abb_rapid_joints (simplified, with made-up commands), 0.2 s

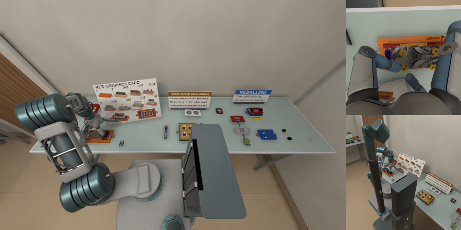R joints -12 73 38 96 -5 47 -11, 440 -320 42, 5 4 -100, 68 -73 0, 21, tips 0 -20 127, 124 0 139, 0 20 128, -124 0 138. Torso joints 581. Base. Head -90 52. Camera -60 88 746, 0 -62 -79, -100 0 0
MoveAbsJ [-11.9,73.5,38.0,96.3,-5.1,46.6,-10.6], v10, fine, tool0;
g_MoveTo 21.3;
Set_thumb [0.0,-19.9,127.3];
Set_index [123.6,0.0,138.5];
Set_middle [0.0,20.4,127.8];
Set_ring [-123.9,0.0,138.2];
Set_torso [580.8];
Set_base [0.0,0.0,0.0];
Set_head [-90.0,52.0];

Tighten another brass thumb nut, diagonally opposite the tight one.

MoveAbsJ [-12.1,73.4,38.5,96.5,-4.7,45.7,-10.7], v30, fine, tool0;
g_MoveTo 21.5;
Set_thumb [0.0,-20.0,127.3];
Set_index [123.2,0.0,139.0];
Set_middle [0.0,19.6,127.9];
Set_ring [-124.1,0.0,138.6];
Set_base [0.1,0.0,0.0];
